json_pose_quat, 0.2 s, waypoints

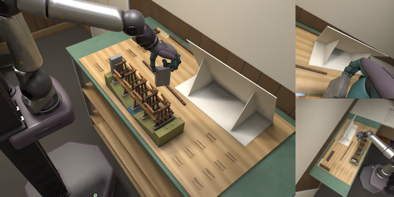R 477 -251 263, -2 0 -100, 92 -39 -2, 52, tips 16 12 125, 21 79 125, 4 78 126, -10 40 66, -21 39 59. Base. Camera 28 -783 861, 39 55 -74, 81 -58 0
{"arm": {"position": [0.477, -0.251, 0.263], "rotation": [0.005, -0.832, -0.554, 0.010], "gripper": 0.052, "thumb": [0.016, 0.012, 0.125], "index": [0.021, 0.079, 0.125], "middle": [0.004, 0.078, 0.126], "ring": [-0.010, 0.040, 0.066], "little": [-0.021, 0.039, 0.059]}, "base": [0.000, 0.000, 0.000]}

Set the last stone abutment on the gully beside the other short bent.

{"arm": {"position": [0.447, -0.315, 0.280], "rotation": [0.004, -0.789, -0.614, 0.011], "gripper": 0.037, "thumb": [0.016, 0.021, 0.124], "index": [0.021, 0.075, 0.125], "middle": [0.004, 0.073, 0.125]}}
